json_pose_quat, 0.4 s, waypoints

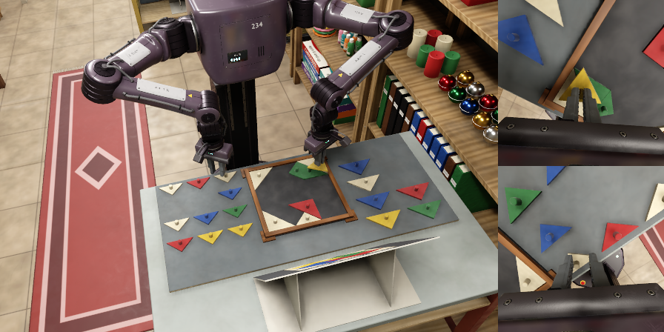R 327 -182 72, 1 0 -100, -62 -78 -1, 24. L 405 147 73, 0 0 -100, 40 -92 0, 6. Base. Camera 1288 -332 1153, -65 17 -74, 31 95 -5
{"right": {"position": [0.327, -0.182, 0.072], "rotation": [0.002, -0.944, 0.331, -0.003], "gripper": 0.024}, "left": {"position": [0.405, 0.147, 0.073], "rotation": [0.002, -0.979, -0.203, -0.002], "gripper": 0.006}, "base": [0.000, 0.000, 0.000]}

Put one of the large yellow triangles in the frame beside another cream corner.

{"right": {"position": [0.305, -0.297, 0.063], "rotation": [-0.001, -0.992, 0.126, -0.001]}, "left": {"position": [0.391, 0.027, 0.069], "rotation": [0.003, -0.952, -0.307, -0.001]}}
